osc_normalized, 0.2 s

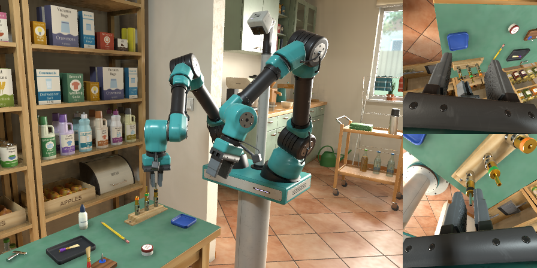R 649 -33 114, 0 0 -100, 85 -52 0, 14. L 607 213 200, 31 -20 -93, 95 0 32, 50. Camera 1364 788 518, -74 -64 -20, -65 76 3

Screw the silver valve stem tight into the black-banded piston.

[-0.002, -0.001, 0.000, 0.000, 0.000, 0.583, 0.69, 0.000, 0.001, 0.000, 0.000, 0.000, 0.000, -0.07]
